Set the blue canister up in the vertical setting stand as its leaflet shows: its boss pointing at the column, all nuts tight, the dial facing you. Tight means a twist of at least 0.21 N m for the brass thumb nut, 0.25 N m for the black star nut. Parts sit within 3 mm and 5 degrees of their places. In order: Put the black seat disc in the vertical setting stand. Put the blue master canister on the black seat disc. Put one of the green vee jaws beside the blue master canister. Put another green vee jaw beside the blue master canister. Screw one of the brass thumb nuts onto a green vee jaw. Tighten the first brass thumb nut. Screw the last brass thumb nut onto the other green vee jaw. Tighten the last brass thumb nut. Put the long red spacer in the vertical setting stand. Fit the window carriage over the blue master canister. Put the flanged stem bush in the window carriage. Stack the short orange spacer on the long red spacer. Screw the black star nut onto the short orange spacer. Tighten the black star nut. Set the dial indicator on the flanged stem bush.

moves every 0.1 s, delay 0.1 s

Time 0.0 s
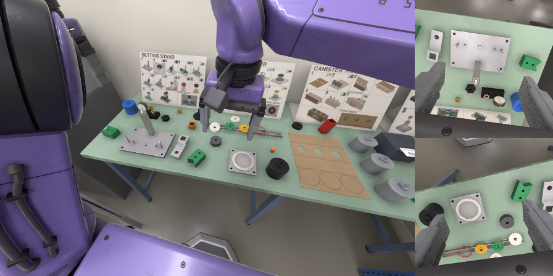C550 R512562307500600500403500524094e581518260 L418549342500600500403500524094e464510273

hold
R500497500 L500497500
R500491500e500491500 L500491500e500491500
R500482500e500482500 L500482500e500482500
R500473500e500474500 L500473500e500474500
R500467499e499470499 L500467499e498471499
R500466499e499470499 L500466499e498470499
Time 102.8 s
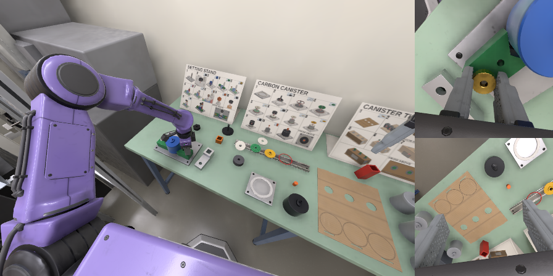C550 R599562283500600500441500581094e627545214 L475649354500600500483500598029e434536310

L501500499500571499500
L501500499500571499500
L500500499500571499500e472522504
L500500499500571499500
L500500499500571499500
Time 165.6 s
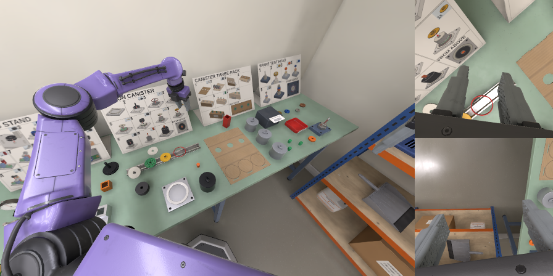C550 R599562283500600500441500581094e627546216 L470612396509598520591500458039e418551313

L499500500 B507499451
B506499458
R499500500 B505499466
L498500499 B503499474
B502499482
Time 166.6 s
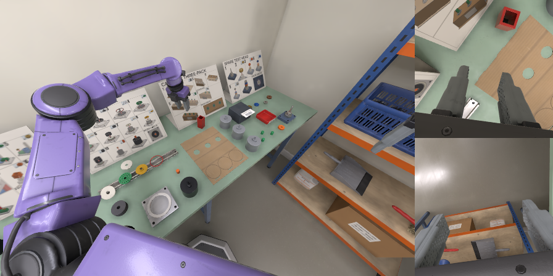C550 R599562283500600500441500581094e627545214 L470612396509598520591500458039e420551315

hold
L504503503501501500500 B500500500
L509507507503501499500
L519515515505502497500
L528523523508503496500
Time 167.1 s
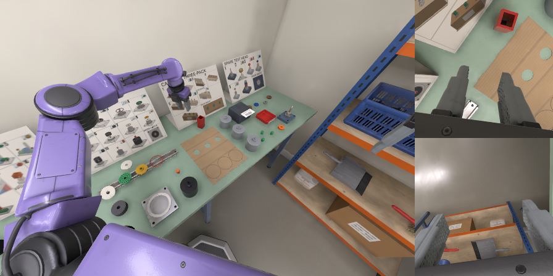C550 R599562283500600500441500581094e627545214 L471613397510597521590500457039e420552315

L537531529510505495500
L541535533512506494500
L540538531511505494500
L534538526510504494500
L523534518507503496500
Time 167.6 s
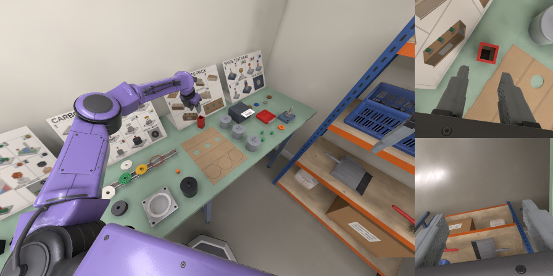C550 R599562283500600500441500581094e627545214 L485626409518593532587500451039e430560320

L512526510
L505516504
hold
hold
hold
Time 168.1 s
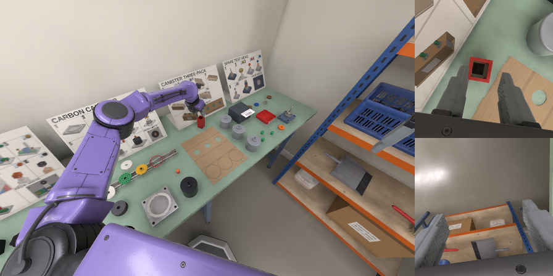C550 R599562283500600500441500581094e627545214 L490634412521591536586500449039e436566322

hold
L500506502501500500517
L499513504
L499525506
L499533506500501500500
L499534505
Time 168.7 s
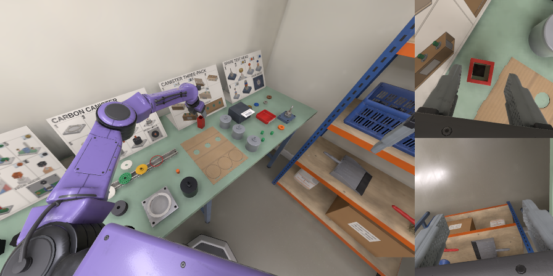C550 R599562283500600500441500581094e627545214 L490638413521591537586500449056e437569322

L499528503
L500517501
hold
L500503499
hold
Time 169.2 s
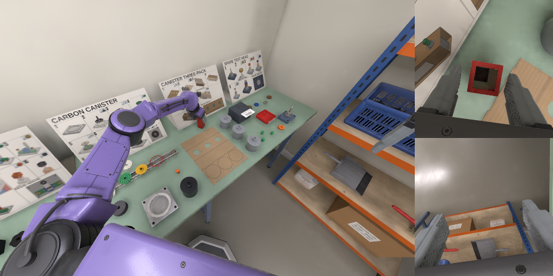C550 R599562283500600500441500581094e627545214 L490648414522591536586500449056e440575323

hold
hold
L500500500500500500470
hold
hold
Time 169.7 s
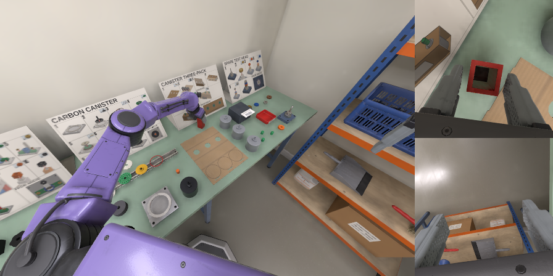C550 R599562283500600500441500581094e627545214 L490648414522591536586500449038e440575323

hold
L500496500
L500490500
L499477500
L497462498500498500500e487481498
L493448495500495500500e480470495
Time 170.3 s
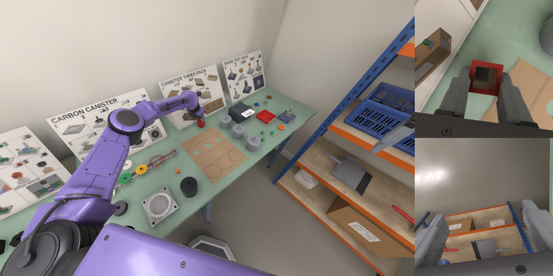C550 R599562283500600500441500581094e627545214 L490646414522591536586500449035e439574323

L486440489500489500500
L476442482500482500500
L466453474500475500500
L459467467499469500500
L454478464499466499500
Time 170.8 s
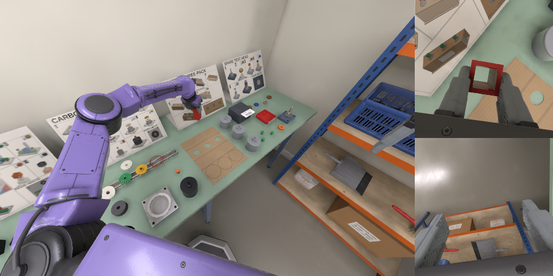C550 R599562283500600500441500581094e627545214 L483625410515590540593501464035e429558319

L452484463499464500500
L452486462499464500500e473467475
L454487463499464500500e478471476
L456488464499466500500e481475477
L462490469500471501500e486479480
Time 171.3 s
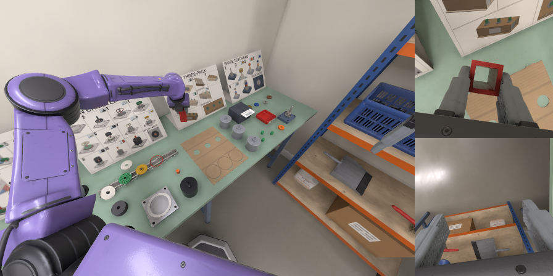C550 R599562283500600500441500581094e627545214 L467618397498590543600500506035e417543310

L471492476500478501500
L481495484500486501500
L490497492499492500500
hold
hold
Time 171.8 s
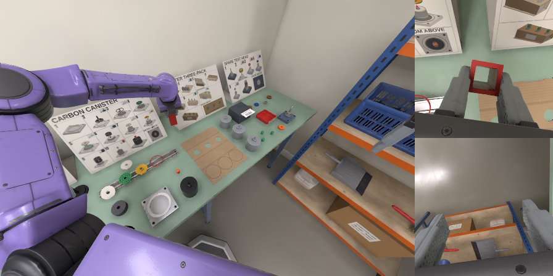C550 R599562283500600500441500581094e627545214 L454614386484590540592500538035e412537304

hold
hold
B500500503
B499500510
B498500521
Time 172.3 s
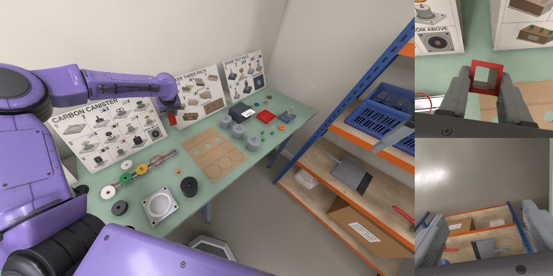C550 R599562283500600500441500581094e627545214 L454614386483591539592500540035e413537304

L498500499 B496500532
R498499500 B495500542
B494500551
R498499500 L498499499 B493500559
B492500566
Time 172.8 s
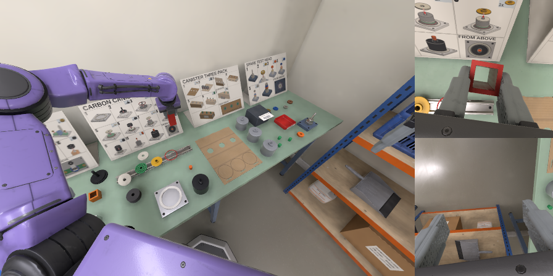C550 R599562284500600500441500581094e627545212 L454614386483591539592500540035e414537306

B492499572
R499500500 L499499499 B492499577
B491499579
B491499580
B491499580
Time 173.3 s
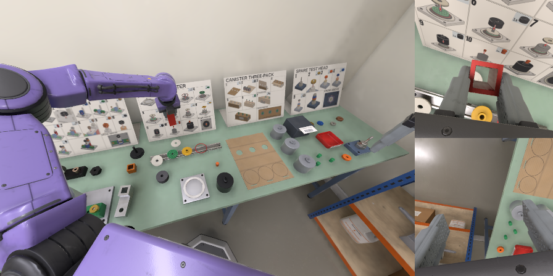C550 R598562284500600500441500581094e627545214 L453614386483591539592500540035e412536303

L500499499 B491499579
B491499575
B492499570
B493499563
R501500499 B494499556
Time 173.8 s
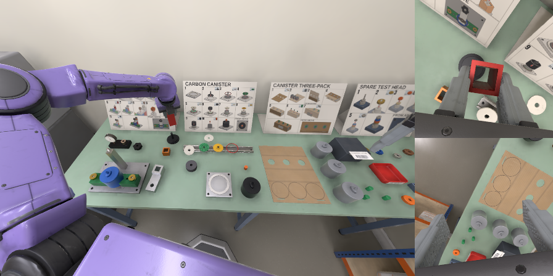C550 R598562284500600500441500581094e627545212 L453614386484591539592500540035e414537306

L502499500 B495499548
B496499539
B497499528
R501500499 L502499500 B499499517
R502500498 L503499500
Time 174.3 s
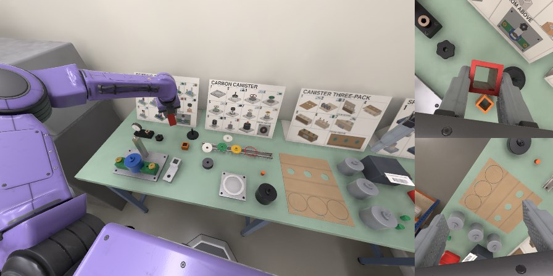C550 R598562284500600500441500581094e627545214 L454614386484591539592500540035e413537304

hold
hold
hold
hold
hold
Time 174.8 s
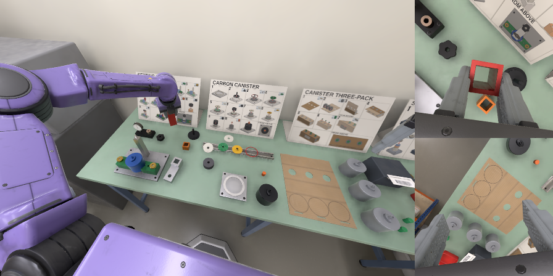C550 R599562283500600500441500581094e627545214 L454614386483591539592500540035e412536304

hold
hold
L500499499 B500500500
L495496495500496500500
L488492490500491500500
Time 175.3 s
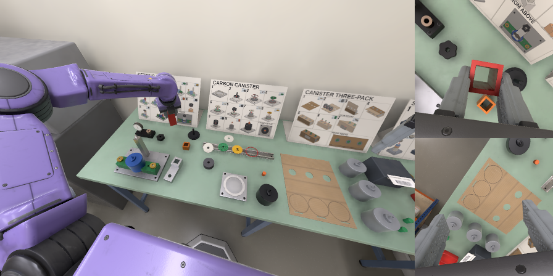C550 R599562283500600500441500581094e627545214 L454614386483591539592500540035e412536304

L476485480500482500500
L465478471500474500500
L456472461500466500500
L450468456500462501500e488475466
L448466453499459501500
